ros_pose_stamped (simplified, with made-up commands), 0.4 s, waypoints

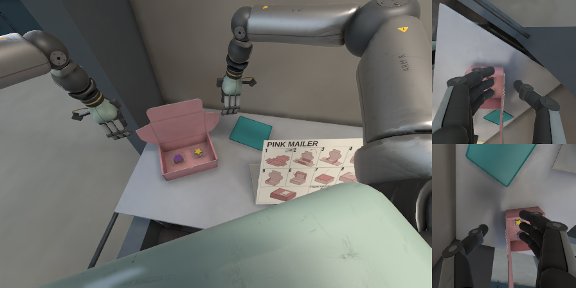R 613 -217 235, 2 14 -99, -100 5 -1, 56, tips 0 -38 145, 23 35 147, 0 35 147, -23 36 147. L 613 200 233, 1 -13 -99, 100 -2 1, 34, tips 0 26 144, 23 -25 146, 0 -25 146, -23 -25 146. Base. Head -17 56. Camera 124 -21 733, 53 -16 -83, -30 -96 0
right_pose: {position: {x: 0.6126, y: -0.2174, z: 0.2349}, orientation: {x: -0.688, y: 0.722, z: 0.044, w: 0.057}}
right_gripper: {position: 0.0559}
right_thumb: {thumb_x: 0.0000, thumb_y: -0.0382, thumb_z: 0.1451}
right_index: {index_x: 0.0230, index_y: 0.0352, index_z: 0.1468}
right_middle: {middle_x: 0.0000, middle_y: 0.0354, middle_z: 0.1469}
right_ring: {ring_x: -0.0230, ring_y: 0.0355, ring_z: 0.1470}
left_pose: {position: {x: 0.6126, y: 0.2002, z: 0.2334}, orientation: {x: 0.712, y: 0.699, z: -0.043, w: 0.051}}
left_gripper: {position: 0.0340}
left_thumb: {thumb_x: 0.0000, thumb_y: 0.0262, thumb_z: 0.1444}
left_index: {index_x: 0.0230, index_y: -0.0252, index_z: 0.1464}
left_middle: {middle_x: 0.0000, middle_y: -0.0254, middle_z: 0.1463}
left_ring: {ring_x: -0.0230, ring_y: -0.0253, ring_z: 0.1463}
base: {forward: 0.0000, left: 0.0000, turn_left: 0.000}
head: {pan: -0.301, tilt: 0.983}

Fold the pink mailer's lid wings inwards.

right_pose: {position: {x: 0.6137, y: -0.1968, z: 0.2199}, orientation: {x: -0.688, y: 0.722, z: 0.045, w: 0.057}}
right_gripper: {position: 0.0407}
right_thumb: {thumb_x: 0.0000, thumb_y: -0.0291, thumb_z: 0.1451}
right_index: {index_x: 0.0230, index_y: 0.0261, index_z: 0.1468}
right_middle: {middle_x: 0.0000, middle_y: 0.0262, middle_z: 0.1469}
right_ring: {ring_x: -0.0230, ring_y: 0.0264, ring_z: 0.1470}
left_pose: {position: {x: 0.6115, y: 0.1796, z: 0.2184}, orientation: {x: 0.712, y: 0.699, z: -0.049, w: 0.050}}
left_gripper: {position: 0.0261}
left_thumb: {thumb_x: 0.0000, thumb_y: 0.0222, thumb_z: 0.1444}
left_index: {index_x: 0.0230, index_y: -0.0202, index_z: 0.1464}
left_middle: {middle_x: 0.0000, middle_y: -0.0214, middle_z: 0.1463}
left_ring: {ring_x: -0.0230, ring_y: -0.0213, ring_z: 0.1463}
base: {forward: -0.0004, left: 0.0006, turn_left: 0.000}
head: {pan: -0.298, tilt: 0.984}
